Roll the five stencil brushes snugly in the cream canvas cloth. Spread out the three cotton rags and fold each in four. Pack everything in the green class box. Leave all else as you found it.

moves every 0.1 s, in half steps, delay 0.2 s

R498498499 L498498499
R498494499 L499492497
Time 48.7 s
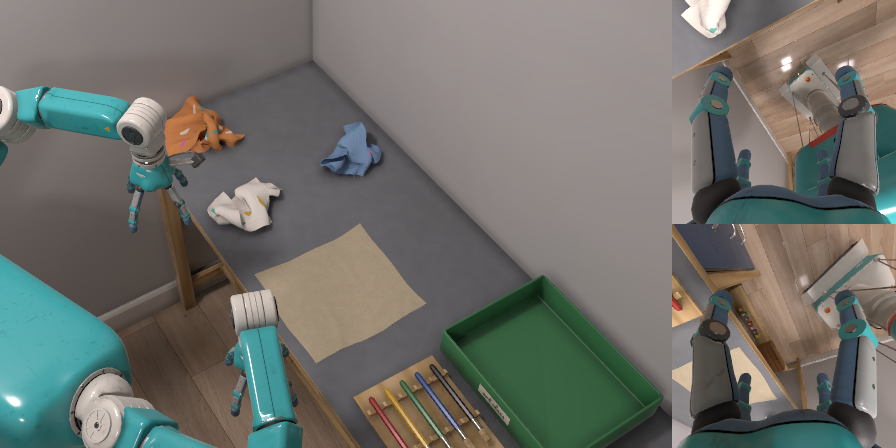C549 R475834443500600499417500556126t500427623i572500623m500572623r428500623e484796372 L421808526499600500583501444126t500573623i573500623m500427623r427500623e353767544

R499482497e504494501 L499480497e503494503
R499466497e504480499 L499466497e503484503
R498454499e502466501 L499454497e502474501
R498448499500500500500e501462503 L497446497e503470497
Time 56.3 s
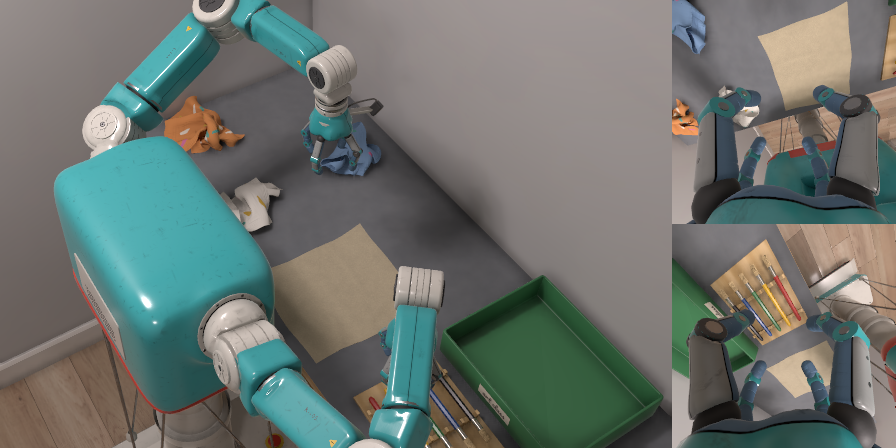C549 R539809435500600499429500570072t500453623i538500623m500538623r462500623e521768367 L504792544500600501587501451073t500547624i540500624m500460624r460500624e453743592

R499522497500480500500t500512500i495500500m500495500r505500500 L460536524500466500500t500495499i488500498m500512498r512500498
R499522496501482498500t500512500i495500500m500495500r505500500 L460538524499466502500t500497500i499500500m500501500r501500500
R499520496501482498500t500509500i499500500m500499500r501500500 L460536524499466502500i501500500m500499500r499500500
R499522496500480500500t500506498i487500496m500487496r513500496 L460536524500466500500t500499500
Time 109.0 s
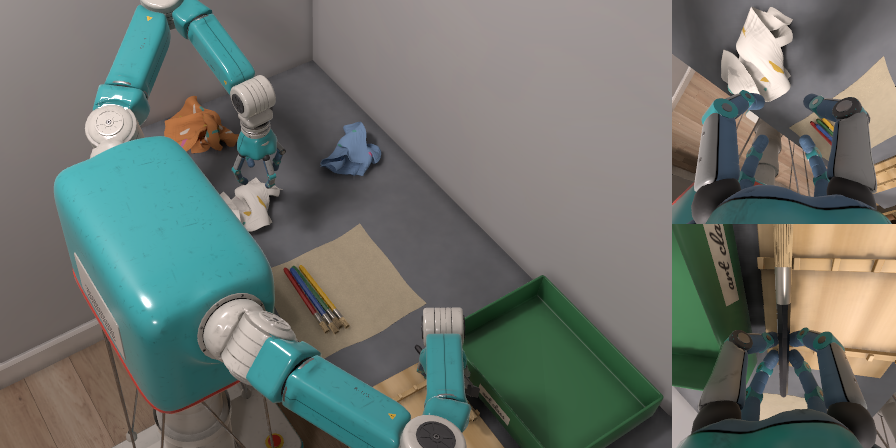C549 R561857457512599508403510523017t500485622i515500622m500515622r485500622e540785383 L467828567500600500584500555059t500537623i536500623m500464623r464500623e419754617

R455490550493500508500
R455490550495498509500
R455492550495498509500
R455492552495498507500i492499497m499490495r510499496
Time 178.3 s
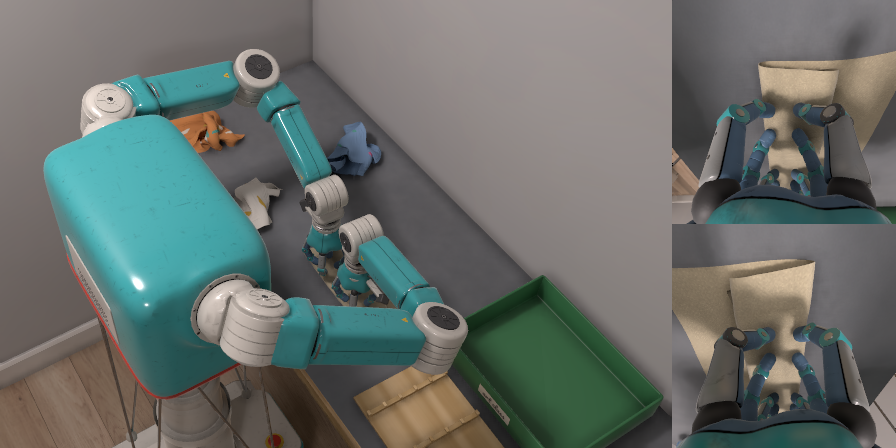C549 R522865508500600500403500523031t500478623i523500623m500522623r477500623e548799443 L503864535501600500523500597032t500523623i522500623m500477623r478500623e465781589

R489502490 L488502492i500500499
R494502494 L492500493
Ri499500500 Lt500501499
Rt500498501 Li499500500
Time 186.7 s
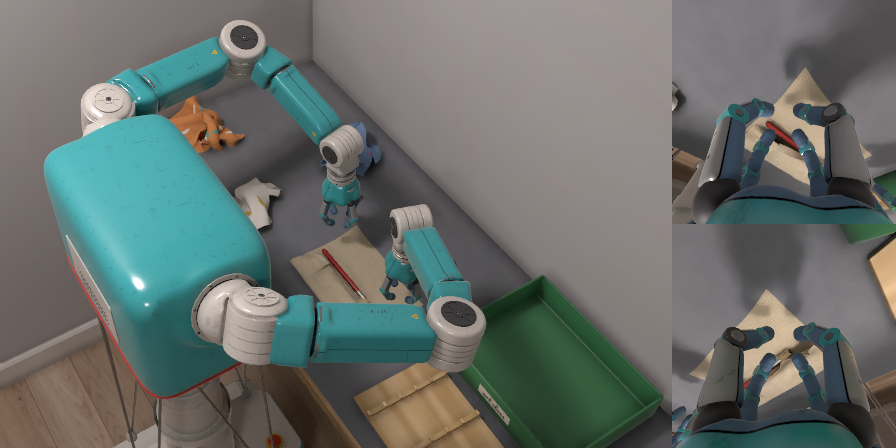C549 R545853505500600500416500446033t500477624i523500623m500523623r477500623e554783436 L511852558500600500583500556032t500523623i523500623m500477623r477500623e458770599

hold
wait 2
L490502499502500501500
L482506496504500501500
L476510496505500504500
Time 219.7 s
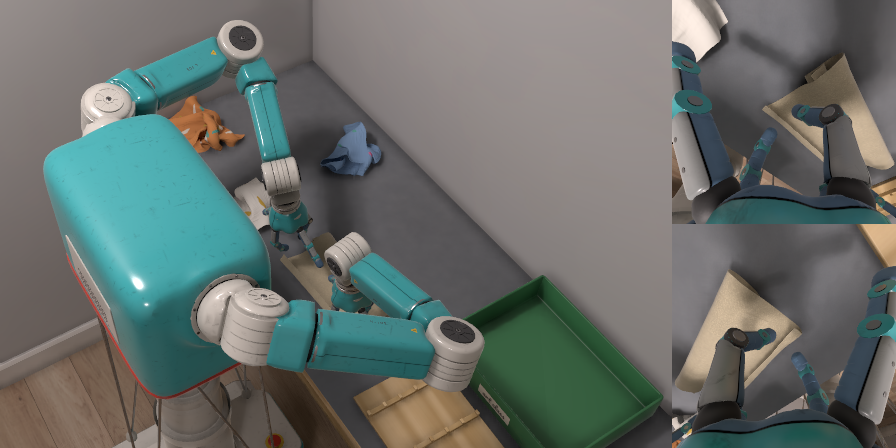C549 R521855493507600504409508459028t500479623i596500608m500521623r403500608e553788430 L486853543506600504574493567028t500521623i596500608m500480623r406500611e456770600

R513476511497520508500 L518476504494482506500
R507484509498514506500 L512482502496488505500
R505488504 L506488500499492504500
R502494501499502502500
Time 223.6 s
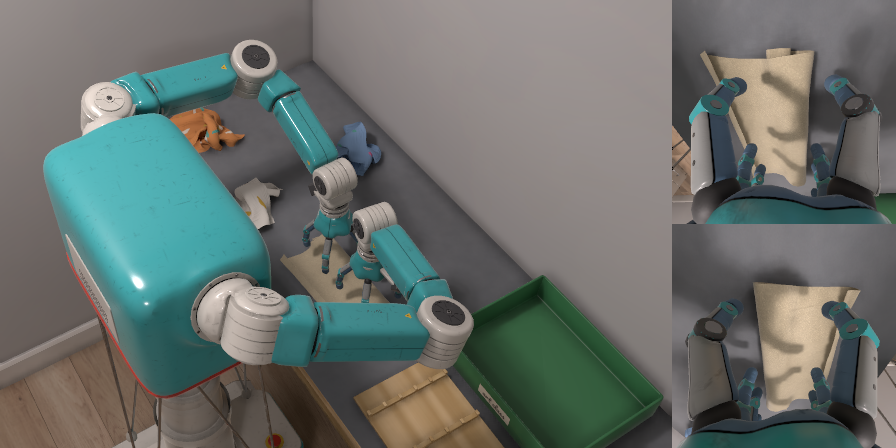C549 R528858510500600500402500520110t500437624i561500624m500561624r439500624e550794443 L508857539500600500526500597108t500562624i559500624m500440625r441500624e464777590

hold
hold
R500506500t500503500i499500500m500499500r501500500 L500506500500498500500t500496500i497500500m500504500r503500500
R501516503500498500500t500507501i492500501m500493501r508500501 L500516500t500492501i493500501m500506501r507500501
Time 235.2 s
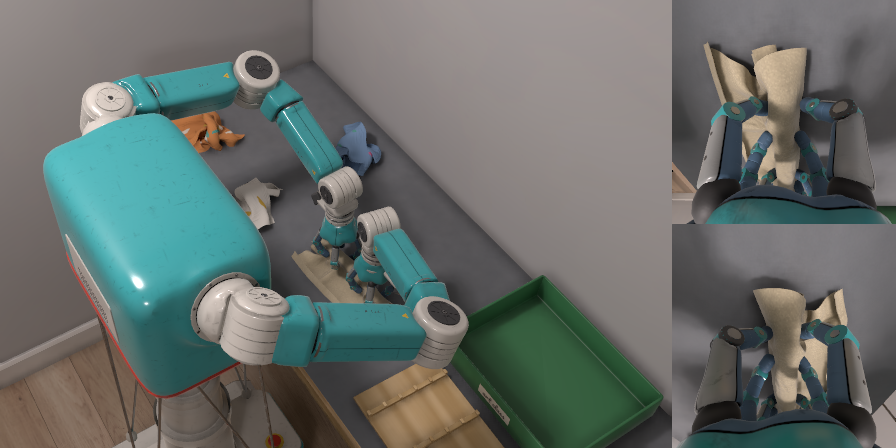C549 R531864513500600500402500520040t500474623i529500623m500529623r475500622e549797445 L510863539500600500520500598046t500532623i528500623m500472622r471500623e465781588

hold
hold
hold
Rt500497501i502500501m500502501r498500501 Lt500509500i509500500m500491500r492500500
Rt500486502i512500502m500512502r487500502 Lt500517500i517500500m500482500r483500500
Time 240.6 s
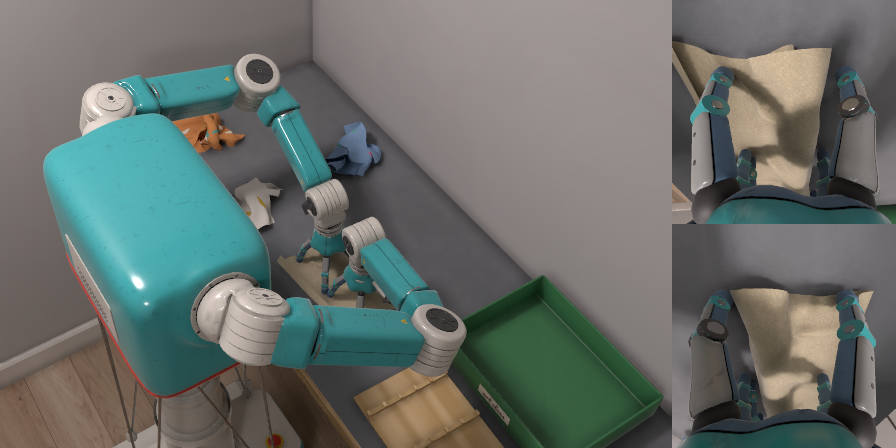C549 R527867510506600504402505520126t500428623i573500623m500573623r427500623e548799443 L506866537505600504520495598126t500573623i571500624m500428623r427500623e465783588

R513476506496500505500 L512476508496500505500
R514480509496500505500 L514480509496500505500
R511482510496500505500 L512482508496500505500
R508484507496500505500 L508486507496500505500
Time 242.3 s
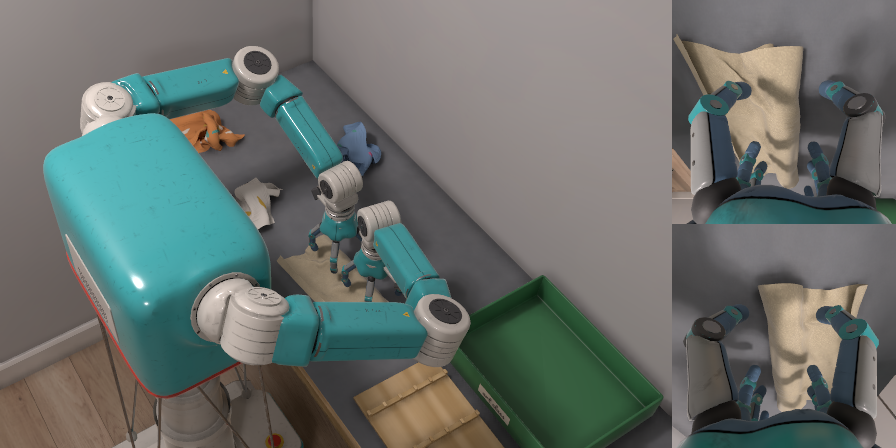C549 R530860513500600500402500521092t500445623i551500624m500551623r449500624e549795445 L510859539500600500521500598092t500554623i551500624m500448623r447500623e465779589

Rt500496500i501500500m500499500r500500499 Lt500503500i500500499m500501500r501500500
Rt500499500i500500499m500499500r500500499 Lt500501500i499500500m500501500r501500500
Rt500506499i494500499m500495499r506500499 Lt500494500i494500500m500505500r506500500
Rt500505500i499500500m500501500r501500500 Lt500495500i499500500m500499500r499500500
Rt500503500r499500500 Li501500500
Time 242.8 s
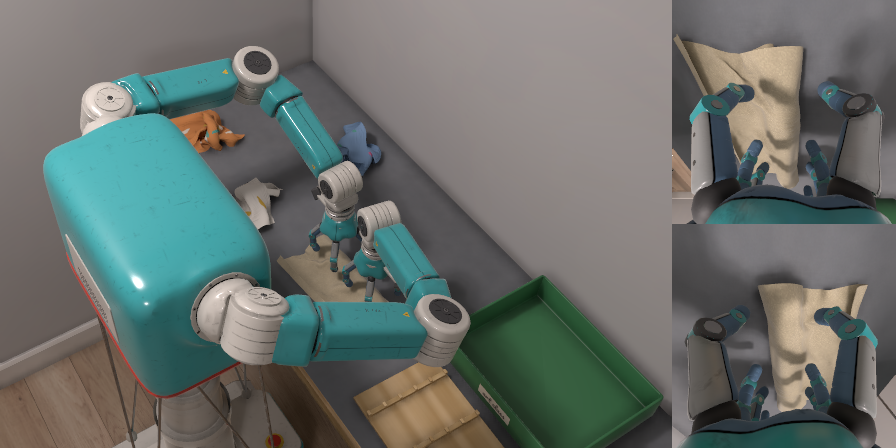C549 R530860513500600500402500521087t500447624i549500623m500547623r451500623e549795445 L510859539500600500521500598087t500553623i549500623m500453623r452500623e465779589

Ri502500500 Lr497500500
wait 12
R497498497508500488500 L497498497508500488500
R495498496516500478500 L495498496516500478500
R494498494518500472500 L493498495520500473500
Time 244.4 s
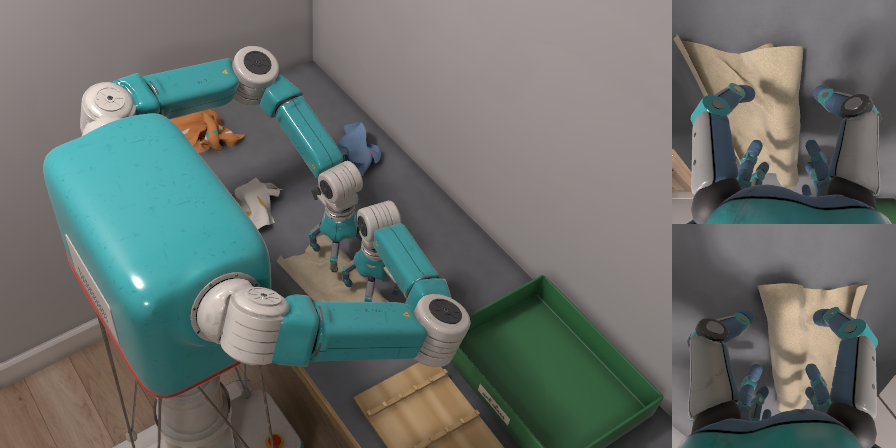C549 R530860513500600500402500521084t500451624i548500623m500548623r452500623e549795445 L510859539500600500521500598084t500549623i548500623m500452623r452500623e465779589

R493498495519502470500 L491500495518500472500
R494502498517502474500 L493504495517500474500e508492488
R495506496516500478500 L495506496514500477500
R497512497 L497512497509500486500
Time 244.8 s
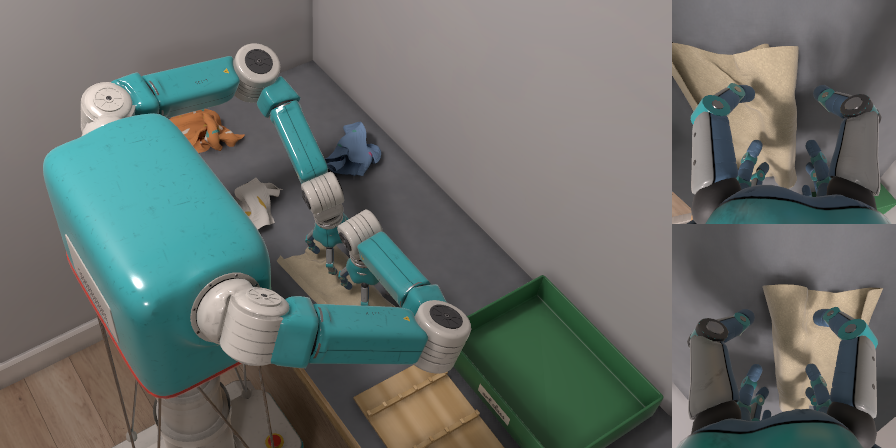C549 R530860512519597512404516522084t500451624i548500623m500548623r452500623e549796442 L510859539518598512519484597084t500549623i548500623m500452623r452500623e466777588

R498518499504500495500 L496518499
R499518502 L499518502
R498516499e499504504 L500516500
L499508497
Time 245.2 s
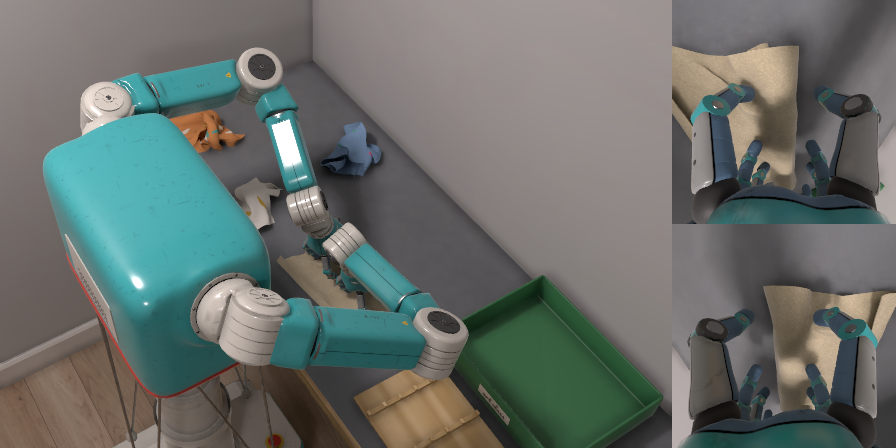C549 R530863512529594519406524523084t500451624i548500623m500548623r452500623e548799441 L509862538529594519517476595084t500549623i548500623m500452623r452500623e467778586

R498500499
hold
hold
R504498501 L502498501i501500500
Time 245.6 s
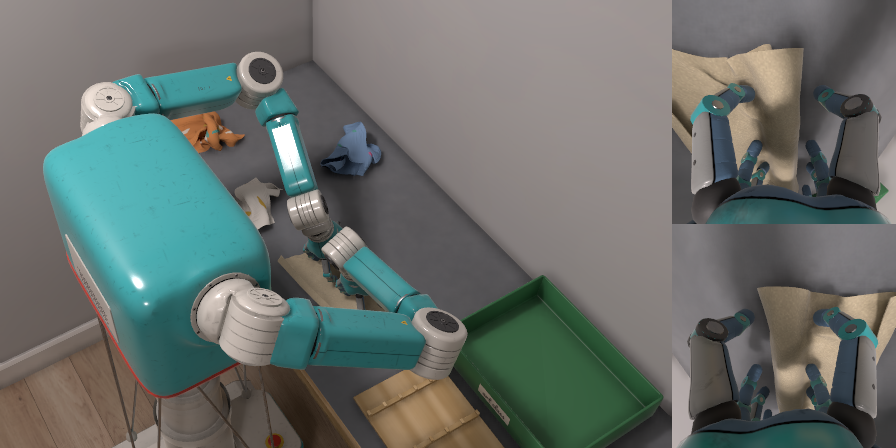C549 R530865512529594519406525523084t500451624i548500623m500548623r452500623e548799441 L509865539529594519517475595084t500549623i548500623m500452623r452500623e467780586

R507498505i501500500 L507498505
R510498508 L510498508
R510496508 L510498508
R510496508500500500500 L508496507
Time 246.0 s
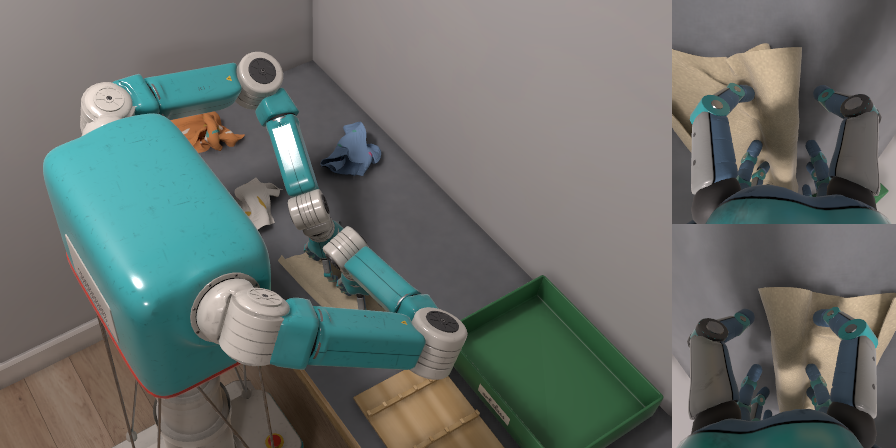C549 R531866513529594519406524523084t500451623i549500623m500548623r452500623e548799441 L510865539528594519517476595083t500549623i549500623m500452623r452500623e467780586

R509494505 L509494505
R509492505 L509492505
R509490505 L509490505
R507490505 L509490505
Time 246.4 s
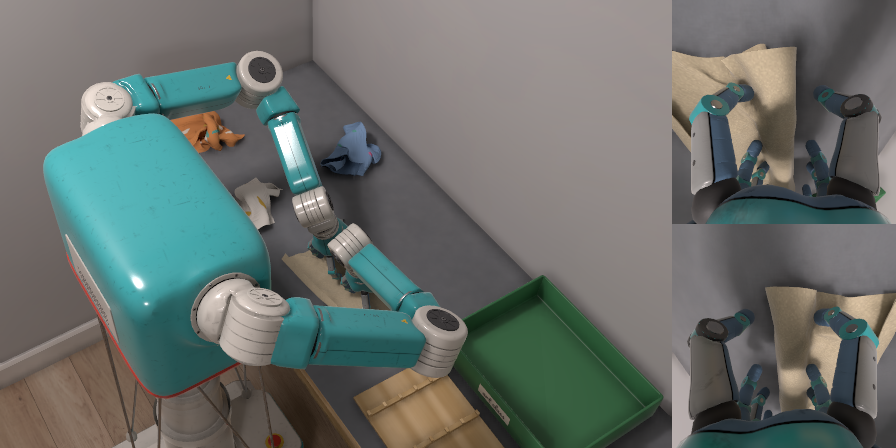C549 R532865514529594519406524523084t500451623i549500623m500549623r452500623e548799442 L512864540528594519517476595083t500549623i549500623m500452623r452500623e466780586

R507490505 L507490505
R507492505 L506490506i499500500
R506492506 L508490507
R508492507 L509492505
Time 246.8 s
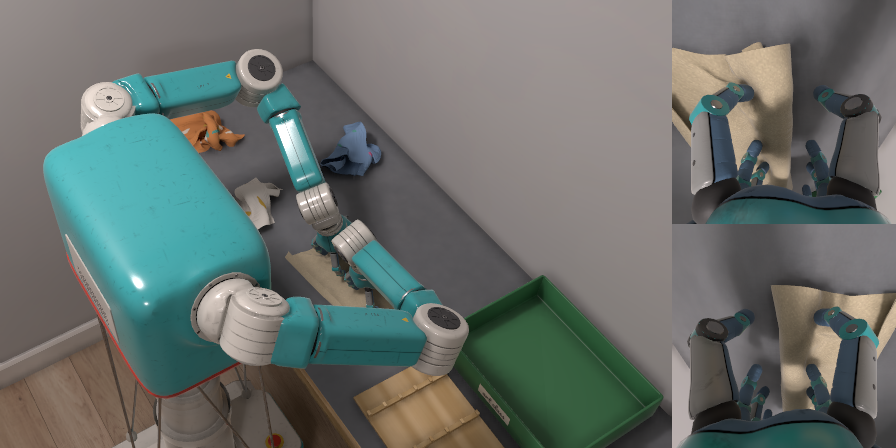C549 R534864515529594519406524523084t500451623i549500623m500549623r452500623e549798442 L514863542529594519517476595083t500549623i549500623m500452623r452500623e466779586

R509492505 L509492505
R509492505 L509492505
R507492505 L507492505e503492497
R503494503 L504494501
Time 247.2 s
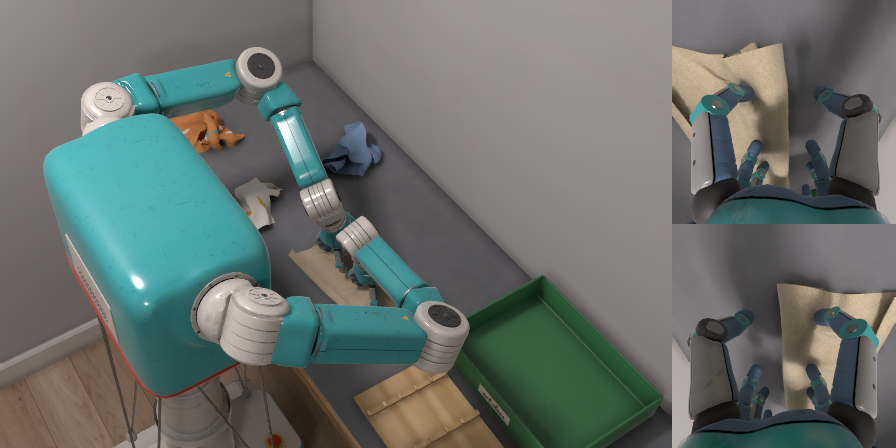C549 R536863517529594519406524523084t500451623i549500623m500549623r452500623e549797443 L516862543529594519517476595083t500549623i549500623m500452623r452500623e466778587

hold
hold
hold
hold
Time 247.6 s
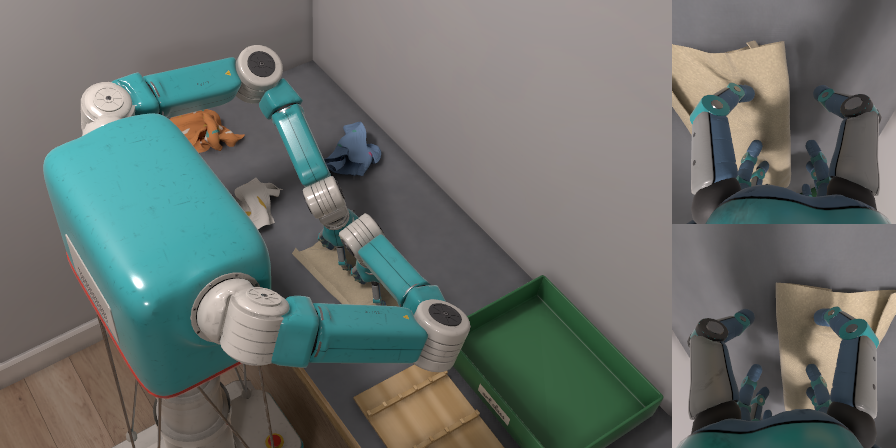C549 R538862518529594519406524523084t500451623i549500623m500549623r452500623e549796443 L517861544529594519517476595083t500549623i549500623m500452623r452500623e467777587

hold
hold
R498490499495500507500t500496499i504500500m500504499r496500500 L500490500495500507500t500504500i504500500m500495500r496500500
R500484500490500516500 L500484500491500514500
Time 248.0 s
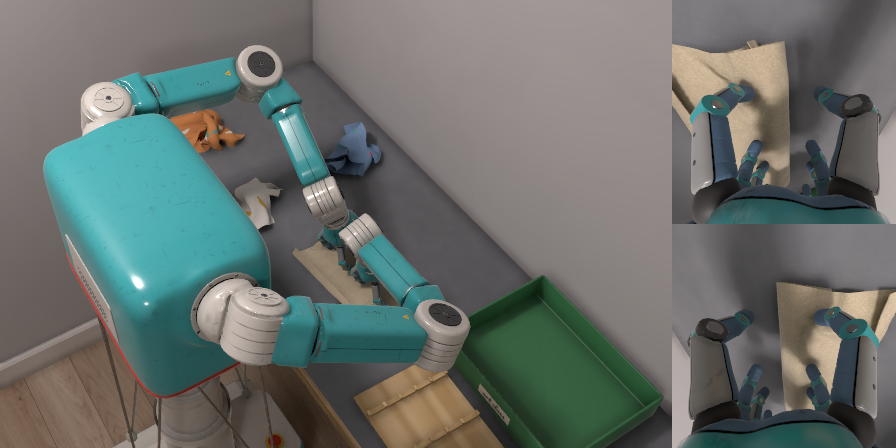C549 R538862518529594519406524523084t500451623i549500623m500549623r452500623e549796443 L517861544529594519517476595083t500549623i549500623m500452623r452500623e467777587

R501486498487500519500t500497500i503500500m500503500 L500486500487500519500
R497492497484498522500 L494492498486500523500r498500500
R493496495484498522500 L493496495483500524500
R491498495486500523500 L491500495484500522500
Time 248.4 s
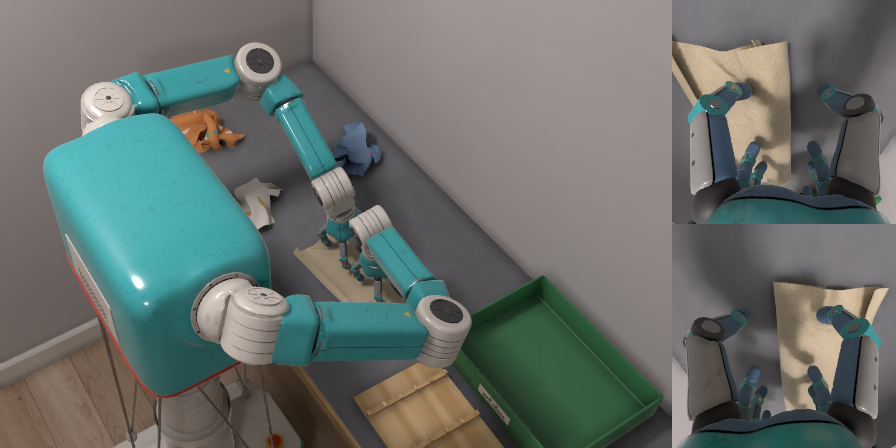C549 R537860517518598512404515522091t500447623i552500623m500552623r448500623e550794444 L517859544518598512519485597091t500552623i552500623m500448623r448500623e466776587

R491500495487500519500 L491502495487500519500
R493502495488500515500 L493500495491500514500
L497498497495500509500
L498498499
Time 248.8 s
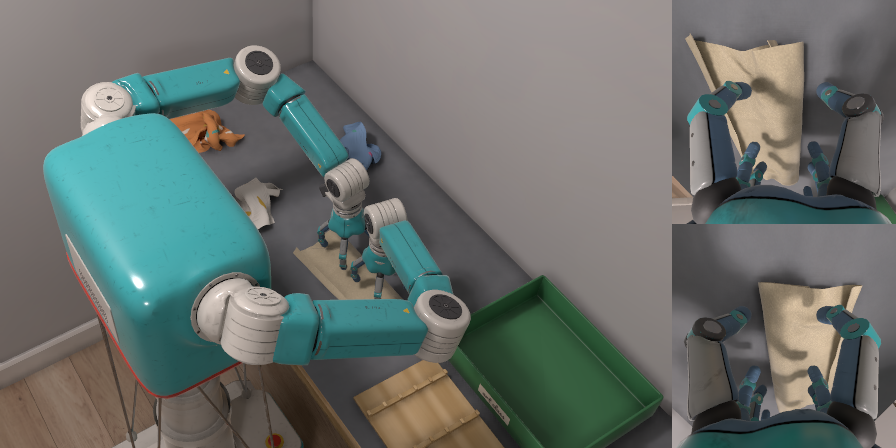C549 R536860516503600502402502521092t500447623i552500623m500552623r448500623e549794446 L515860542502600501520498598092t500553623i552500623m500447623r448500623e466778588

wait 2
R498496499
L498496499
Re504500499 Le501500503
R501496498e507506498 Le502504505
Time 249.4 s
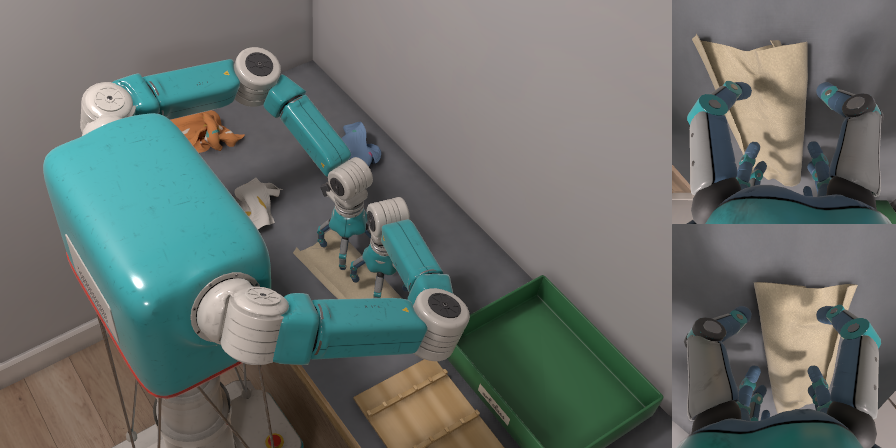C549 R535861516500600500402500521092t500447623i552500623m500552623r448500623e549794447 L515860542500600500521500598092t500553623i552500623m500447623r448500623e466779588

Re507512498 L498496499e502510507
Re509514499 Le502510507
Re509516499 Le501512509
R499496497e509520499 Le501516509
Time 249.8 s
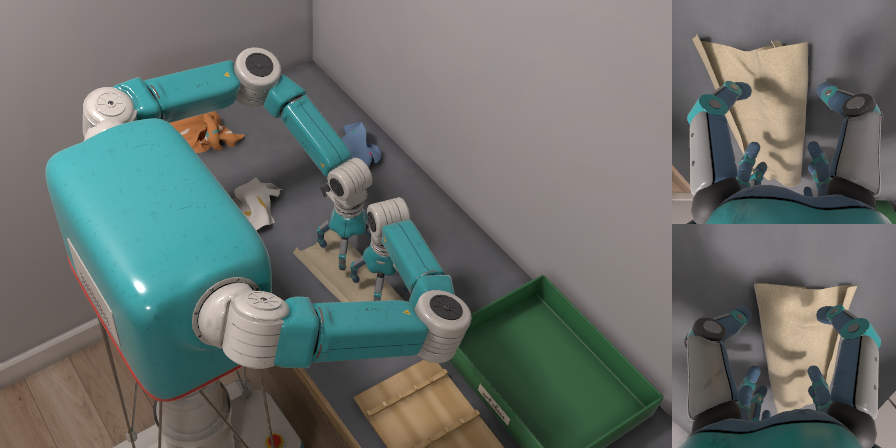C549 R535861516500600500402500521092t500447623i552500623m500552623r448500623e550795447 L515860542500600500520500598092t500553623i552500623m500447623r448500623e466780588

Re509520499 Le501516509
Re508522501 Le501518509
Re508520501 Le501518509
Re508522501 Le502518507
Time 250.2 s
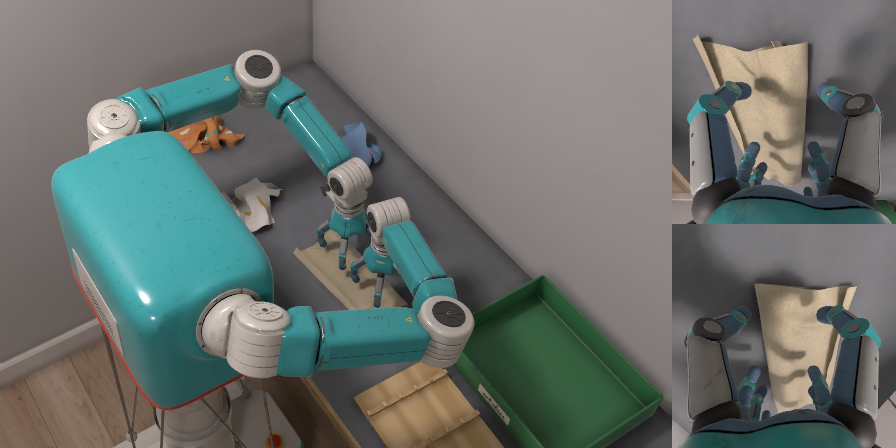C549 R535860516500600500402500521092t500447623i552500623m500552623r448500623e552799447 L515860542500600500520500598092t500553623i552500623m500447623r448500623e466783590

R499496497e508522501 Le502518507
R499498497e508522501 Le502518507
Re508518503 Le500518506
Re506516502 Le501516504
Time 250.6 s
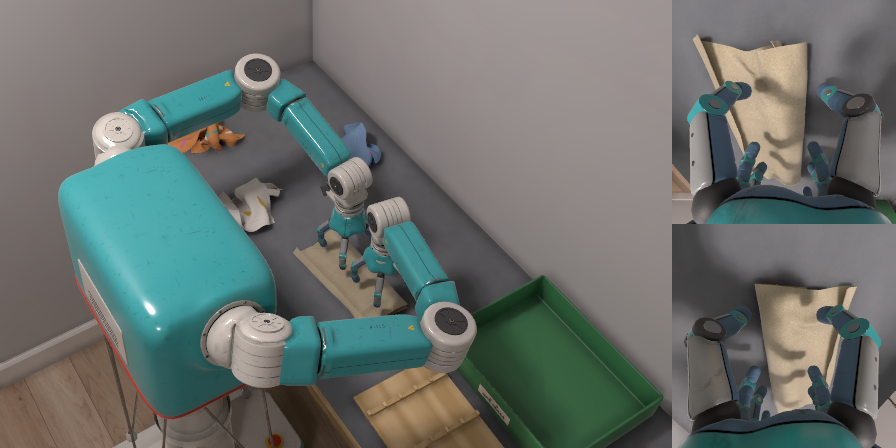C549 R535860516500600500402500521092t500447623i552500623m500552623r448500623e554804447 L515859542500600500520500598092t500553623i552500623m500447623r448500623e466787592

R498498499500498500500e506514502 L498498499e501514504
Re506512502 L499500497e501512503
R499500497 Le502506501
hold
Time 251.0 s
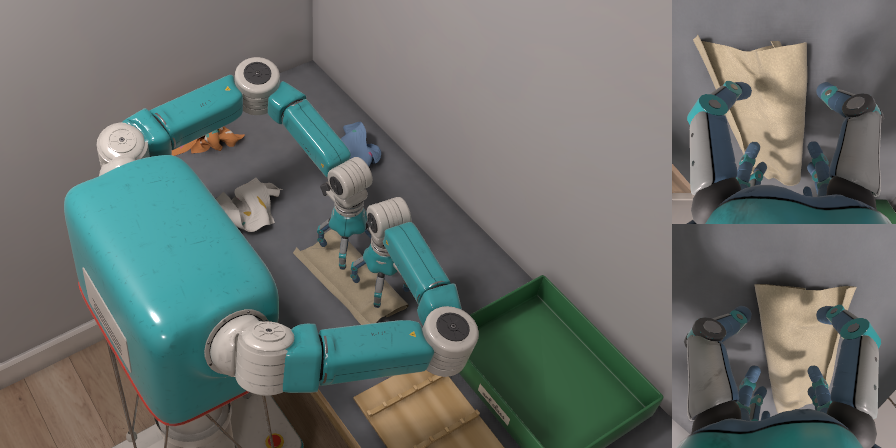C549 R535860516500600501402500521092t500447623i552500623m500552623r448500623e555807447 L515859542500600500520500598092t500553623i552500623m500447623r448500623e466790593

hold
hold
hold
hold
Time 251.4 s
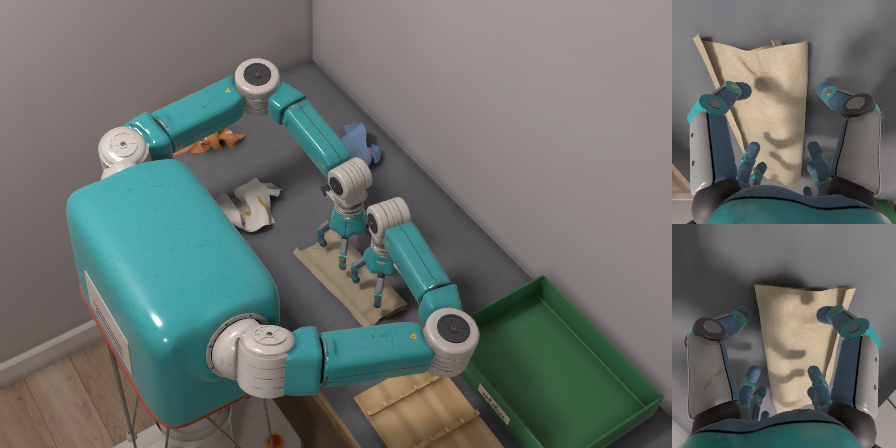C549 R535860516500600500402500520092t500447623i552500623m500552623r448500623e556808447 L515859542500600500520500598092t500553623i552500623m500447623r448500623e466791593

hold
R500506500 L498506499
R500514500 L500514500
R500518500499500502500 L500518500499500502500
R500518500 L500518500
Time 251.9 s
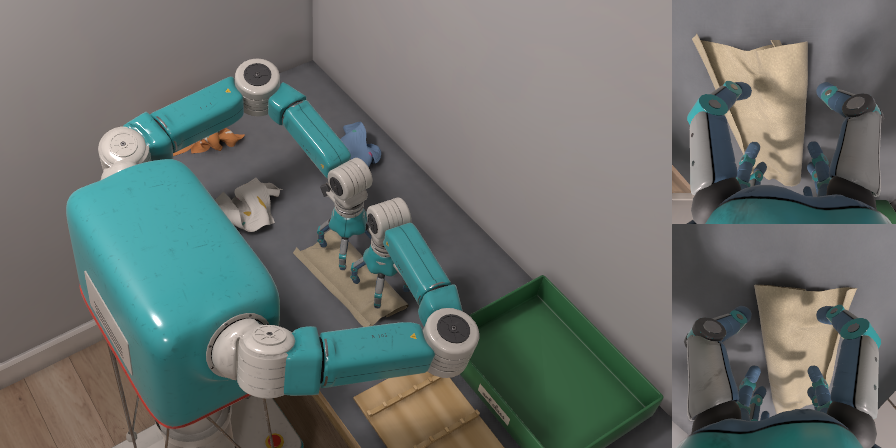C549 R535861516500600500402500520092t500447623i552500623m500552623r448500623e556809447 L515860542500600500520500598092t500553623i552500623m500447623r448500623e466791593

R500518500 L500518500
R499518502499500502500 L500518500
R499516502 L498516499497500501500
R500514500 L498514499
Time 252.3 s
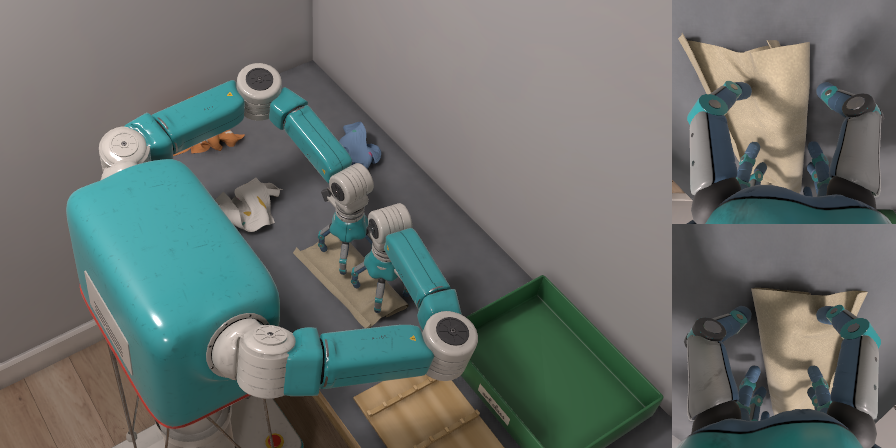C549 R536865516499600500402499520092t500447623i552500623m500552623r448500623e555811447 L515865542499600500520500598092t500553623i552500623m500447623r448500623e467794593

L498508499
R498500499
hold
hold
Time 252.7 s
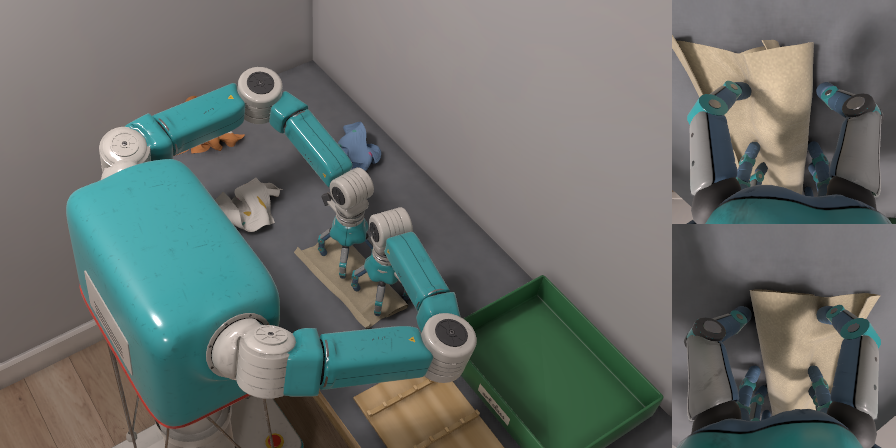C549 R536868516499600500402499520092t500447623i552500623m500552623r448500623e555813447 L515868542498600499520502598092t500553623i552500623m500447623r448500623e467796593

Rt500510500i491500500m500492500r509500500 L500498500t500491500i492500500m500509500r508500500
R500500500t500514500i487500500m500488500r513500500 Lt500487500i488500500m500512500r512500500
Rm500488500r513500500 L500498500i488500500m500512500r512500500
Ri495500500m500490500r505500500 Li495500500m500505500r510500500
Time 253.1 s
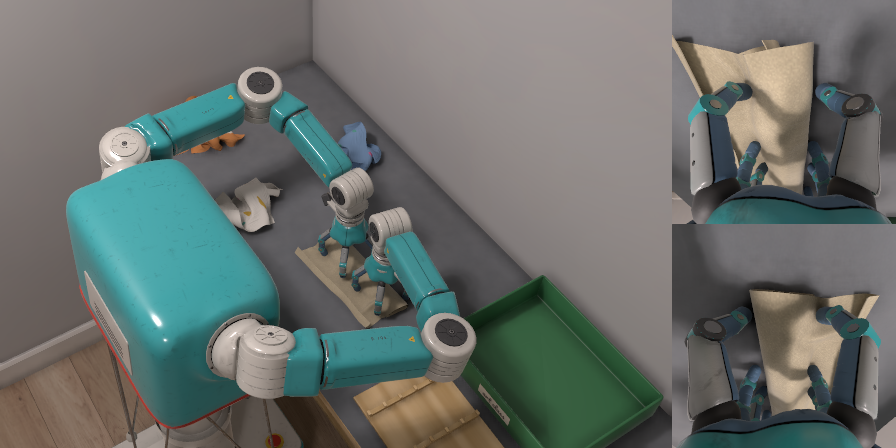C549 R536868516499600499402499520085t500450623i549500623m500549623r452500623e555813448 L515868543499600499520502598085t500549623i549500623m500451623r451500623e467796593

Rt500504500i495500500m500495500r504500500 Lt500496500i495500500m500505500r505500500
R498500499499500502500t500504500m500495500 Lt500499500i499500500m500501500r501500500
Rt500502500r503500500 Lt500496499i492500499m500507499r506500499
Rt500507499i492500499m500490498r508500499 Lt500492499i488500498m500512498r512500498
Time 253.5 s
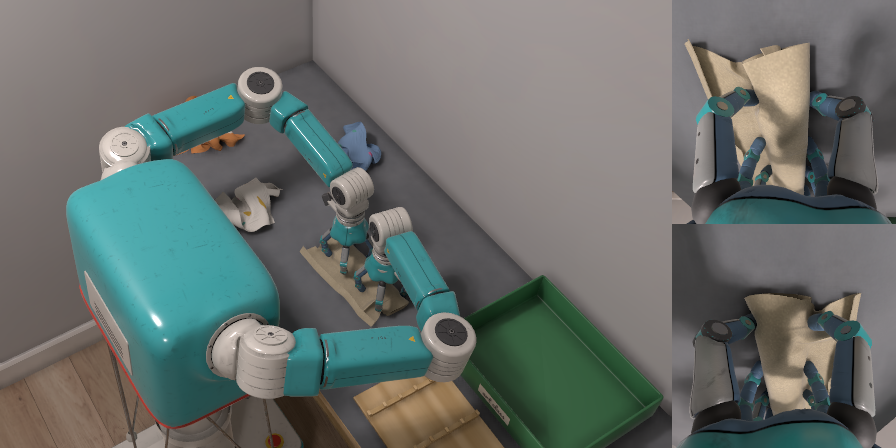C549 R536868517499600499402499520070t500458623i541500623m500542624r460500623e555813448 L515868543499600499520501598068t500540623i541500623m500459623r459500623e467796593

Rt500509498i490500498m500488497r511500498 Lt500492499i488500498m500512498
Rt500509498i490500498m500488497r510500498 L500498500t500493499i490500498m500510498r510500498
Rt500506499m500490499 Lt500498500i495500500m500502501r506500500
Rt500501500i499500500m500497500r502500500 L500498500t500501500i499500500m500498501r502500500
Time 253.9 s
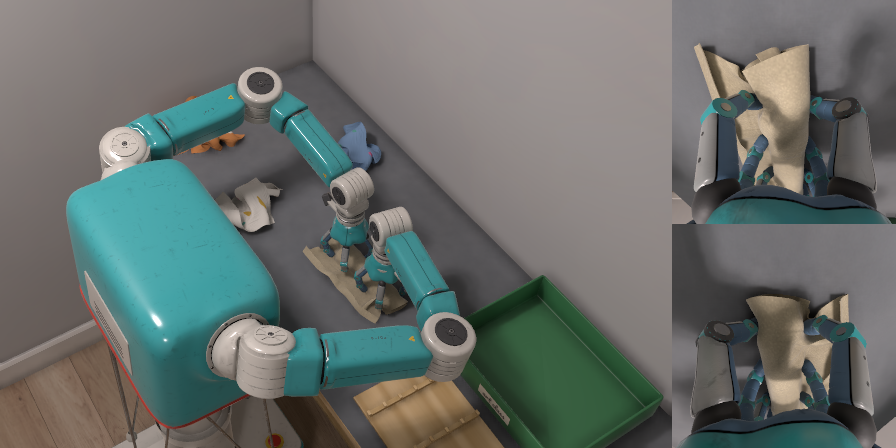C549 R536869517498600499402499520059t500464622i534500622m500536622r467500622e555813448 L515868543498600499520502598054t500535623i536500623m500467622r463500623e467796593

R501500498t500499501i502500501m500500501r499500501 Lm500499501
R502500501 L500500500
Rm500499500 L502500501
R502500501 Li498500500
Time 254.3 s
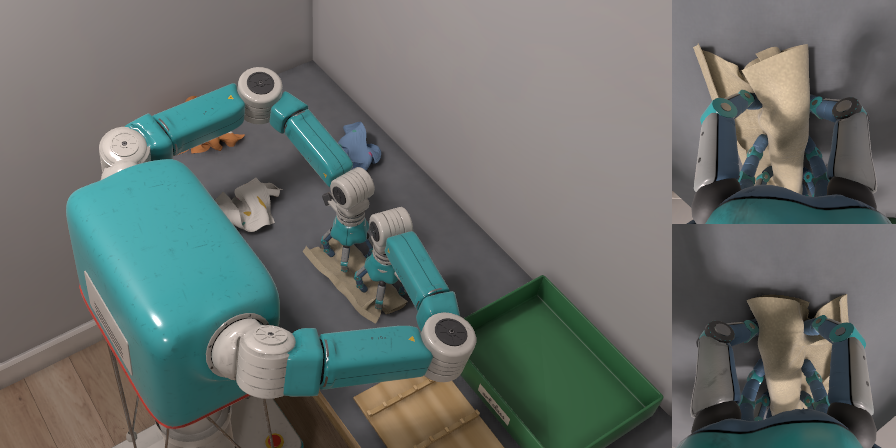C549 R536868517498600499402498520060t500464623i535500623m500537623r466500623e555813448 L516868543498600499520502598057t500535623i537500623m500465623r463500623e467796593

Rt500500501
R502500501r501500500 L501498503
R504500501m500498500
Ri499500500m500497500
R502502501 L502500501
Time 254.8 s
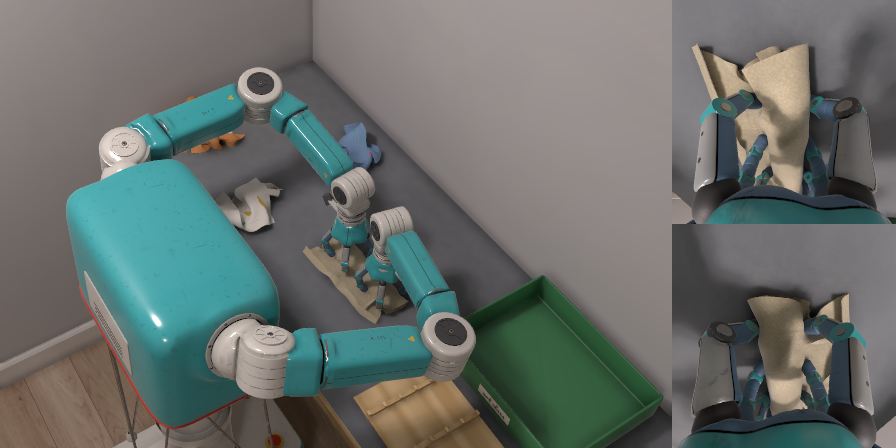C549 R536868517498600499402499520060t500464623i536500623m500538623r465500623e555813448 L516868543498600499520502598057t500536623i537500623m500465623r463500623e467796593

R502502501
Rt500500499 L502498501
R503502503
Rr501500500 L502500501
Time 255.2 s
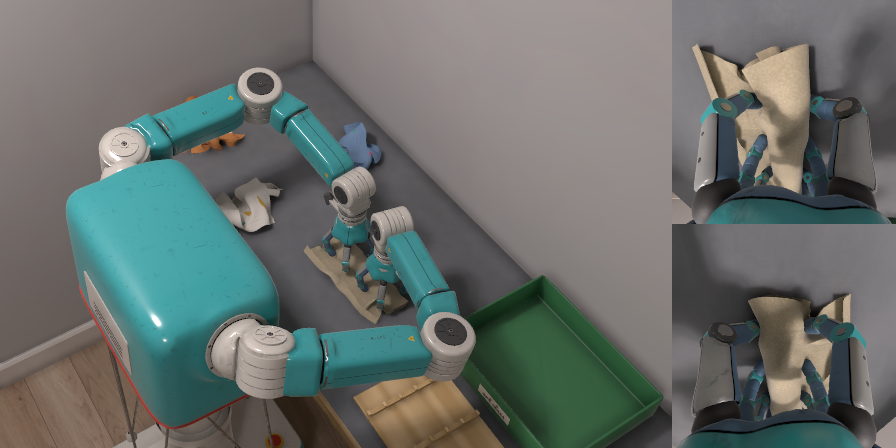C549 R537868517498600499402499520059t500465623i536500623m500538624r466500623e555813448 L516868543498600498520502598057t500536623i537500623m500465623r463500623e467796593

Rt500500501r501500500
hold
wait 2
Rt500504499i493500499m500491498r507500499 Lt500496500i493500499m500506499r507500499
Rt500507498i488500497m500487497r511500497 Lt500493499i488500498m500510498r512500498
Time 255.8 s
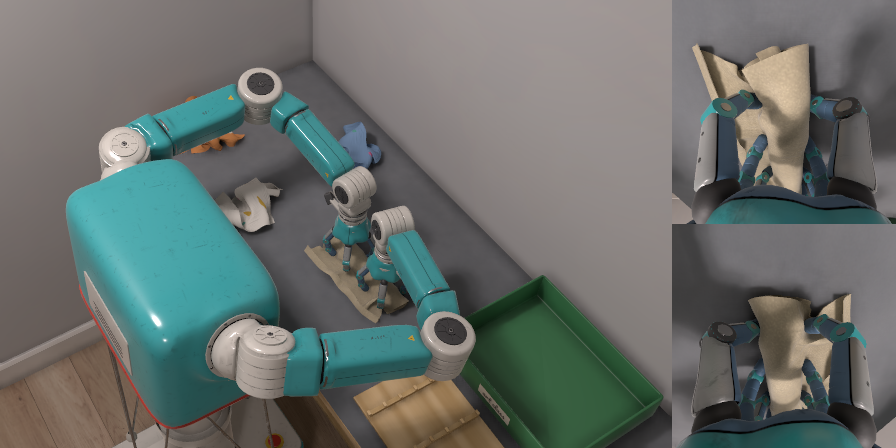C549 R537868517498600499402499520059t500465623i536500623m500538624r466500623e555813448 L517868543498600499520502598057t500535623i537500623m500465623r463500623e467796593

Rm500486497r511500497 Lt500493499m500511498
Li488500497m500511497
Ri489500498 Lt500493498r512500497
hold
hold
